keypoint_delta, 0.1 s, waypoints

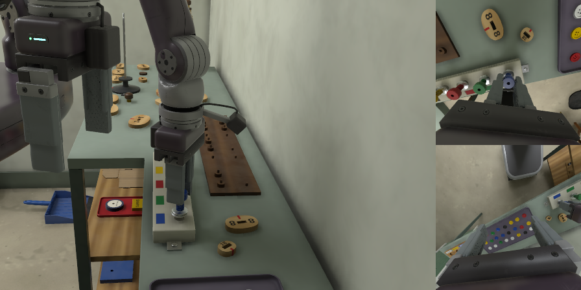R -137 178 422, 0 100 0, 20 0 98, 94. L -45 364 653, 0 100 0, -31 0 -95, 25. Base. Camera 442, 2 39 92, 100 -5 0

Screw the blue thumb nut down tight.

R500500500 L501500500497499506502499494 B500500500
